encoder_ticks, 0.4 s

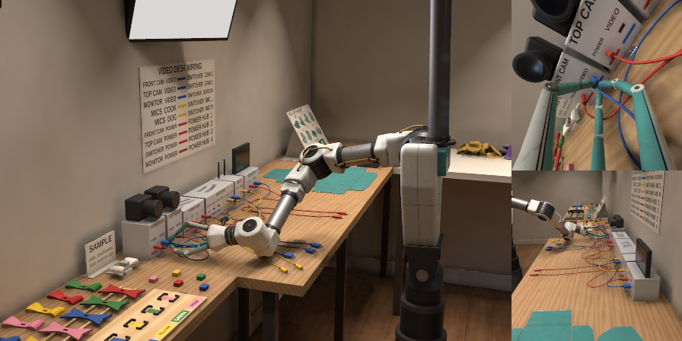R joints 81 19 -124 88 -9 -70 -54, 789 1 37, 97 1 -24, -24 1 -97, 7, tips 0 -13 199, 9 6 199, 0 6 198. Torso joints 340. Base. Camera -145 1704 717, 35 -91 -22, -93 -36 0
2975,2261,634,3045,1948,1251,1434,7,0,-13,199,9,6,199,0,6,198,340,0,0,2048

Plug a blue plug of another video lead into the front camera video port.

2974,2261,636,3043,1947,1247,1432,0,0,-10,199,8,4,198,0,-2,198,340,0,0,2048
